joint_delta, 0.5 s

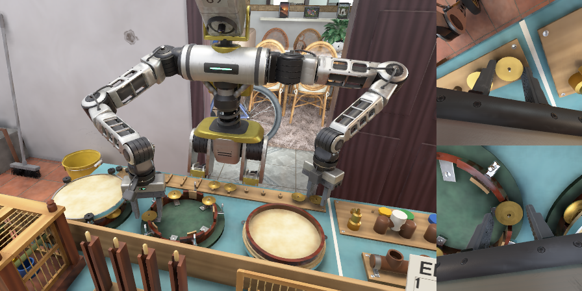R joints 67 30 -82 87 -110 85 -144, 469 -126 844, 0 0 -100, 34 -94 0, 54. L joints 88 91 -124 130 -115 63 5, 254 356 829, 0 0 -100, 64 77 0, 43. Torso joints 433. Base. Camera 998 214 1398, -85 -21 -48, -25 97 0

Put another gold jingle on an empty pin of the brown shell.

R507503503507506508501500 L533527557539555579501490 B500500500
